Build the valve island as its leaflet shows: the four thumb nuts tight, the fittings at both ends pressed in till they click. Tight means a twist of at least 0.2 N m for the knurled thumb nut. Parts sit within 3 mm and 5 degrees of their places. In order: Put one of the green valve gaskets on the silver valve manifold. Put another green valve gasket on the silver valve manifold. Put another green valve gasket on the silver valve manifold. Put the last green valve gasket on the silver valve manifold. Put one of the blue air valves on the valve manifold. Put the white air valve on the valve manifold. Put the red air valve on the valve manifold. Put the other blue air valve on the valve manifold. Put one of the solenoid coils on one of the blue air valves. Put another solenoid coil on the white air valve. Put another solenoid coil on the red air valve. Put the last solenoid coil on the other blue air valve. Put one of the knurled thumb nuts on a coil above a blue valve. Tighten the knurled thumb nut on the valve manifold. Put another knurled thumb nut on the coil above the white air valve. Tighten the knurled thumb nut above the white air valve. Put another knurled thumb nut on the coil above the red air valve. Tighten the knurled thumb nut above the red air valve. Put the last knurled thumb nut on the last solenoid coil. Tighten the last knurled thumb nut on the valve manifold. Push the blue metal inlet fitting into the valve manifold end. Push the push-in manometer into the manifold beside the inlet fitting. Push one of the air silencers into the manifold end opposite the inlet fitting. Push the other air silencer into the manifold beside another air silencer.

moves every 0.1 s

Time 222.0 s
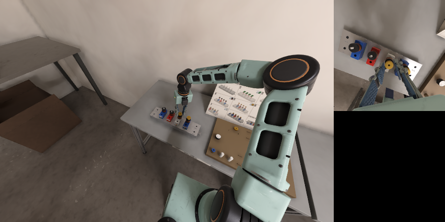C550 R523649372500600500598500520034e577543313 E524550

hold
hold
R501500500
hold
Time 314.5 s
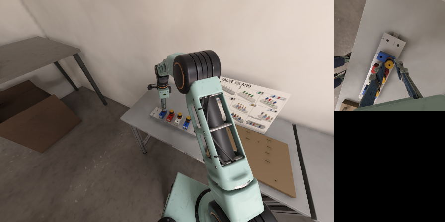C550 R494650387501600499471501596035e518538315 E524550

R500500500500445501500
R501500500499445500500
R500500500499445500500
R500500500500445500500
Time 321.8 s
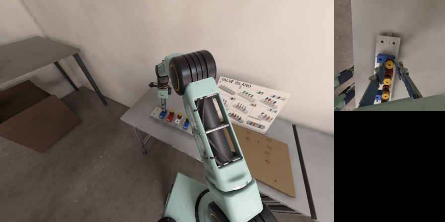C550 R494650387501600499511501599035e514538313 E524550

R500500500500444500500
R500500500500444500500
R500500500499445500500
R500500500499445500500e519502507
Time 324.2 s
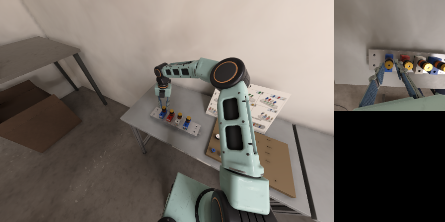C550 R494650387501600499599499484035e547549325 E524550

R500500500500500500479
hold
hold
R501500500
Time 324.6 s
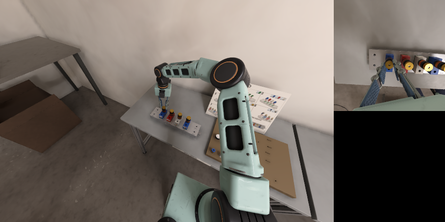C550 R494650387501600499599499484025e548549325 E524550

hold
hold
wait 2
R501500500500522500500
R501500500500545500500
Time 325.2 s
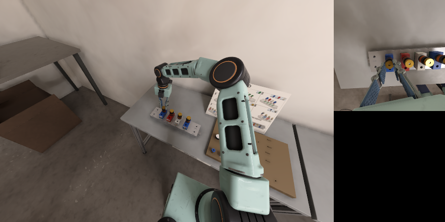C550 R494650387501600499593499462024e547549325 E524550

R501500500500553500500
R501500500500553500500
R501500500500553500500
R500500500500554499500
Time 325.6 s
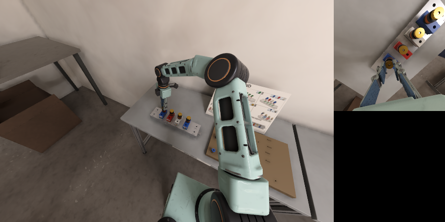C550 R494650387500600499538499408024e542545323 E524550

R500500500500554499500e489493495
R500500500501554499500
R500500500501554499500
R500500500500552499500
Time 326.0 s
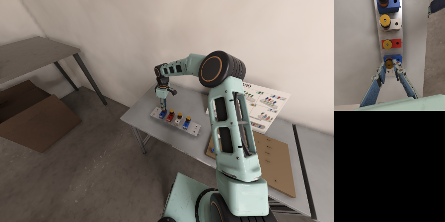C550 R494650387500600499459499409024e537542321 E524550

R500500500500553500500
R500500500501554500500
R500500500500554499500
R500500500500553499500
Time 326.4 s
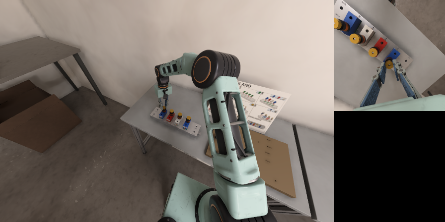C550 R494650387500600499406500466024e531540319 E524550

R500500500500554500500
R500500500501553500500
R500500500501552499500
R500500500500553499500
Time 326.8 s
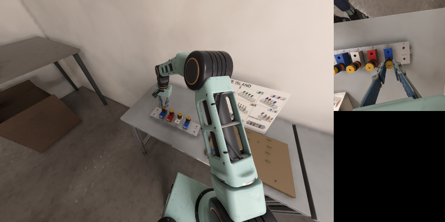C550 R494650387500600499410500544024e525538317 E524550

R500500500500553499500
R500500500500553499500e489499496
R500500500500554499500
R500500500500553499500
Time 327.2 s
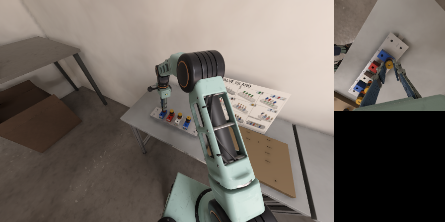C550 R494650388500600499468501595024e519538315 E524550

R500500500500554499500
R500500499501551499500
R500500499501532500500
R500500500500512500500
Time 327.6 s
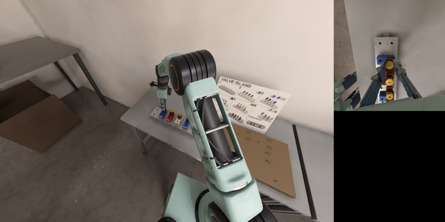C550 R494650388500600500525500597026e514538313 E524550

hold
hold
R501500499500500500515
R501500499500500500510
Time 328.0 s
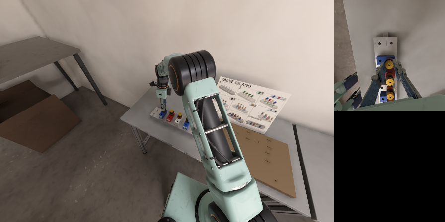C550 R494650387501600499526501597028e514538313 E524550

hold
hold
hold
hold
R502490498500499500500
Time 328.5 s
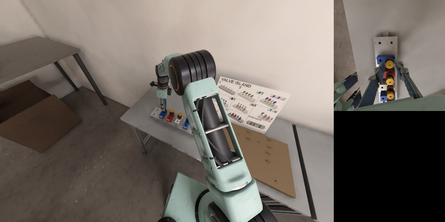C550 R495650387501600499526501597036e514538313 E524550

R506482494500495500500
R518482482500485500500
R531490470500475500500
R538495464500470500500
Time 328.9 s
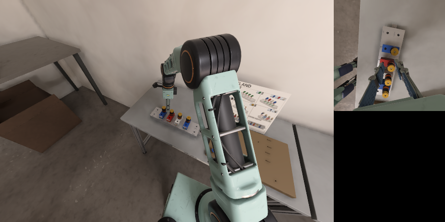C550 R504644378501600500499500600036e520528307 E524550

R539498462500468500500
R539500462499468500500
R540500461499468500497
R540500462499468500500
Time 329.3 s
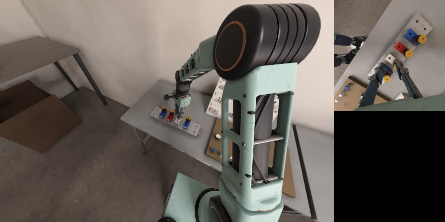C550 R521644361500600501452499588034e532517297 E524550

R540500461499467499500
R540500461499467499500
R540500461499467500500
R540500462499468500500
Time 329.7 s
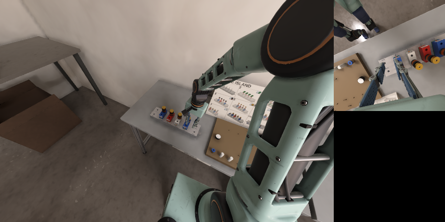C550 R539644344499600501416499555033e543509286 E524550

R540500461499468499500
R539502461499468499500
R540504461499469499500
R539509462499472500500
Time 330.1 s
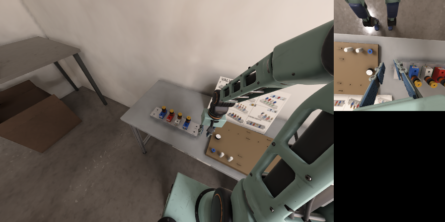C550 R556645328500600501401500511033e550505275 E524550

R538515463499475500500
R532520470499483499500
R525522477499491499500
R516519485499496499500
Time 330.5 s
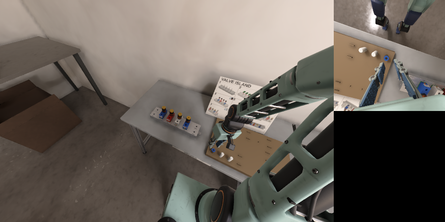C550 R568653315499600500401499490033e557506274 E524550

R510513491
R504507495
hold
hold
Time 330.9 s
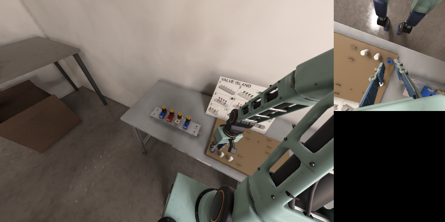C550 R570656314500600500401500489033e560507276 E524550

hold
hold
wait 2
R500507500
R500514500
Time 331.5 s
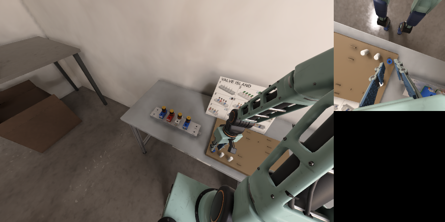C550 R570657314500600500401500489033e560508278 E524550

R500519501
R500519500
R500516500
R500512500
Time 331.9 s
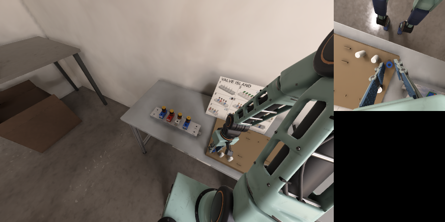C550 R570665314500600499401500489033e563512285 E524550

R500507500
hold
hold
hold
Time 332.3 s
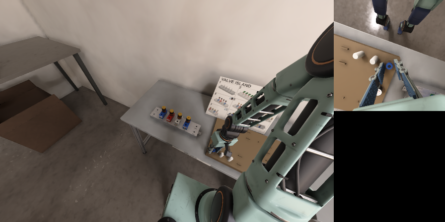C550 R570666314500600499401500489033e563513287 E524550

R500500500500500500478
hold
hold
hold
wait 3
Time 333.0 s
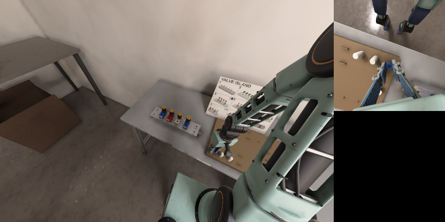C550 R570666314500600499401500489020e563513287 E524550

hold
hold
hold
R500489500
R500477500
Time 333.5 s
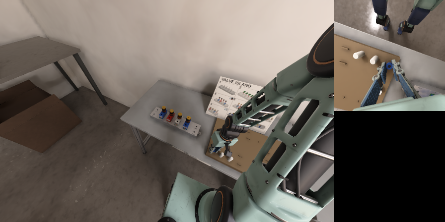C550 R570665314500600500401500489019e562512285 E524550

R499462500
R496452503
R487452510
R477457518
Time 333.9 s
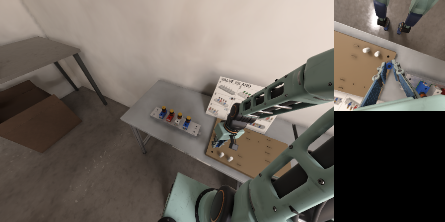C550 R567646316500600500401500489019e554503268 E524550

R466471526
R458483532
R455494535
R455499535
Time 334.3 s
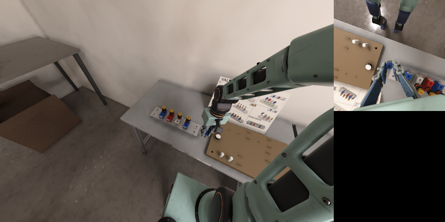C550 R551638328501600499401501489019e549503269 E524550

R456500535
R456500534
R455500534
R455500534
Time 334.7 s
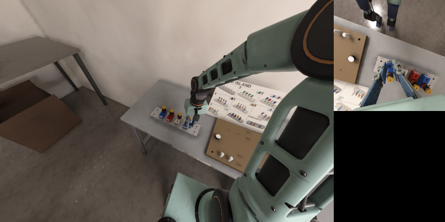C550 R532638343501600499401500489019e546507281 E524550

R455499535
R456500534
R456500534
R455500535
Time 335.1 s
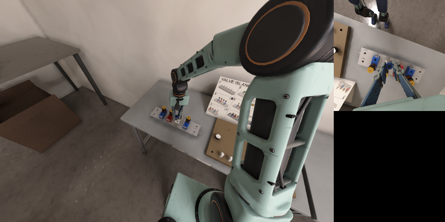C550 R513638358501600499401501489019e540514294 E524550

R455500535
R456500533
R456501534
R458504533
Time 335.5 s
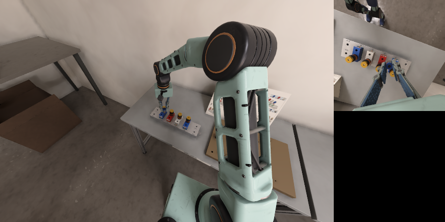C550 R493638373501600498401501489019e530525307 E524550

R462510530
R466516526
R474523520
R481529515e489528516
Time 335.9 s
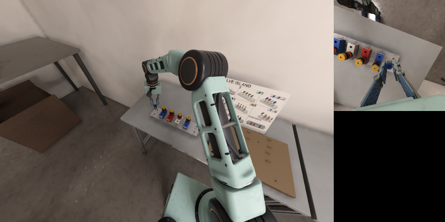C550 R478644384501600498401501489019e521539316 E524550

R489531509
R494530506
R497525503
R499517501
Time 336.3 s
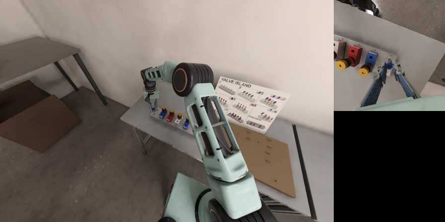C550 R475657387501600499401500489019e518548321 E524550

R500508499
hold
R500500500
hold
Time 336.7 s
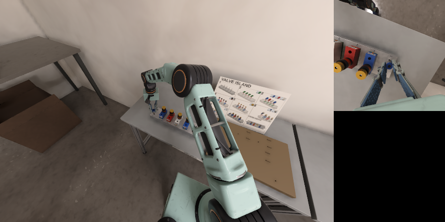C550 R475659387500600499401500489019e518549322 E524550

hold
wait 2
R500503500
R500507500
R500508500
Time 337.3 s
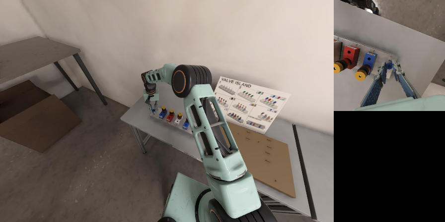C550 R475661387500600499401500489019e517550322 E524550

R500506500
R500503500
hold
R500500500
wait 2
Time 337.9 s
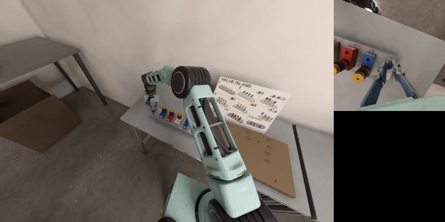C550 R475662387500600499401500489019e517551322 E524550

R500503500
R500506500
R500507500
R500506500
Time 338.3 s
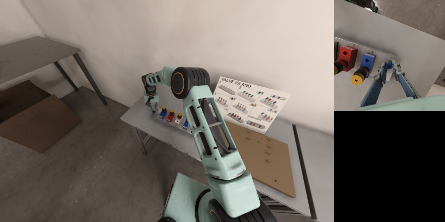C550 R475664387500600499401500489019e517552323 E524550

R500505500
R500505500
hold
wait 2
R500501500
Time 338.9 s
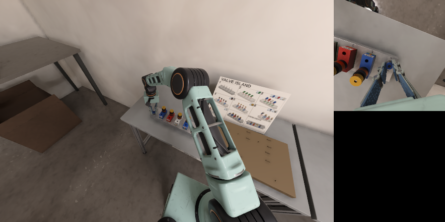C550 R475665387500600499401500489019e517552323 E524550

R500499500
R500498500
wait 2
R500499500
R500500500500500500514
R500500500500500500511
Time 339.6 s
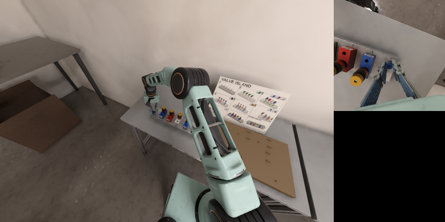C550 R475665387500600499401500489019e517552323 E524550

hold
hold
hold
hold
R500491500
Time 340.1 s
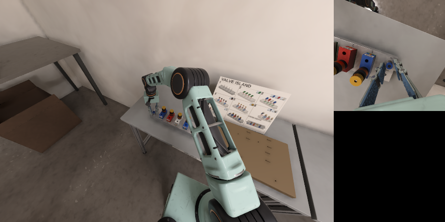C550 R475665387500600499401500489031e517552323 E524550

R500479500
R500464500
R503456499
R513460494500502500500
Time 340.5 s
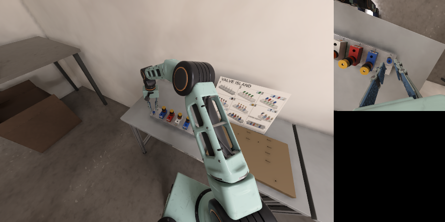C550 R475651387500600500401500489030e519545319 E524550

R525474488499505500503
R537487483499507500503
R546496479500508500500
R549499478500508500500
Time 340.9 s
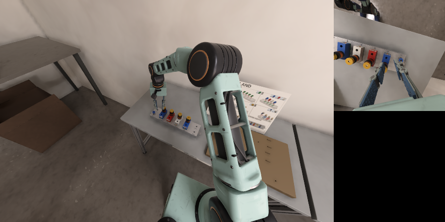C550 R490644380500600500400500498034e528532312 E524550

R549499478499508500500
R548500478499508499500
R549501477499509499503
R550500477499509500500
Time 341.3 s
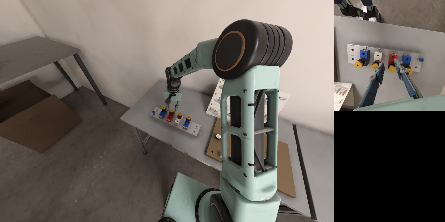C550 R511644370500600500401500511037e537522304 E524550

R550500478499509500500
R550500477499508500500
R548500477499508500503
R548500478500509499500
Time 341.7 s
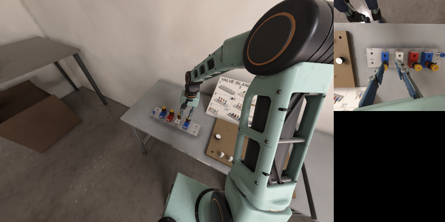C550 R533644360499600500403499524040e546515296 E524550

R549500478500509499500
R550500477499508500500
R550501477499508500500
R550503477499509499500
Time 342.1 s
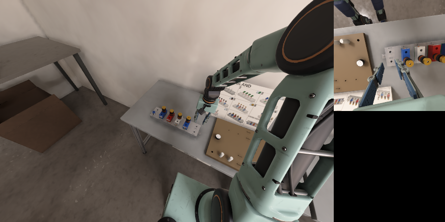C550 R554644350499600500407499536039e553511288 E524550

R548504478500508499504e518497489
R548509478500507500500
R546515479500506500500
R538520482499504499500
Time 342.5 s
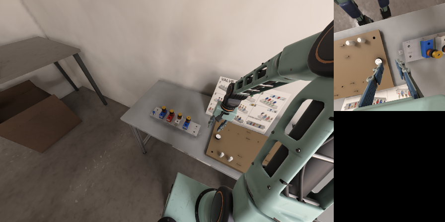C550 R575648341499600500411499546043e561511285 E524550

R528521488499502499500
R519518492
R512513495
R504506497
